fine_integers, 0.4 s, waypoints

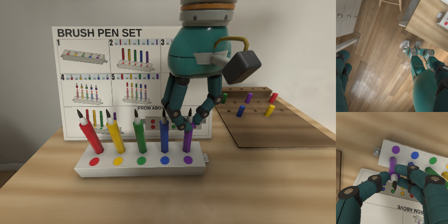R 332 -149 126, -1 0 -100, 7 100 0, 8, tips 0 -12 145, 12 12 146, -12 14 146. L 313 358 418, 0 -1 -100, 1 -100 1, 126, tips 0 75 145, 12 -74 147, -12 -74 147. Base. Head -24 37. Camera 187 -36 277, 73 -33 -60, -41 -91 0
33246,-14856,12612,-1043,-31335,53,797,0,-1218,14489,1151,1190,14589,-1151,1388,14586,31296,35760,41820,31356,81,19,12610,0,7513,14545,1152,-7407,14654,-1151,-7407,14654,0,0,0,-4195,6396

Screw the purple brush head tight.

33108,-14785,12504,-14087,-28047,107,0,0,193,13866,1152,146,14174,-1152,236,14130,31327,35767,41817,31356,81,19,12610,0,7513,14545,1152,-7407,14654,-1151,-7407,14654,-12,-16,-1,-4193,6395
